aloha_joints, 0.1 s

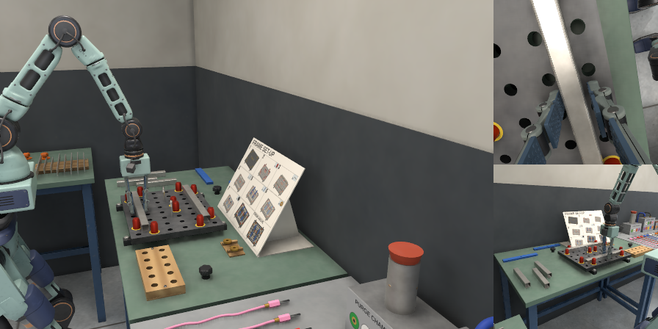R joints 0 32 -3 125 4 23 86, 419 -15 866, 0 0 -100, -100 5 0, 33. Torso joints 390. Base. Camera 215 -1489 1454, 37 88 -29, 92 -39 -1
[0.002, 0.554, -0.046, 2.180, 0.072, 0.407, 1.509, 0.24, 0.390, 0.000, 0.000, 0.000]

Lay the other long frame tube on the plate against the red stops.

[0.001, 0.555, -0.046, 2.179, 0.071, 0.408, 1.509, 0.27, 0.390, 0.000, 0.000, 0.000]
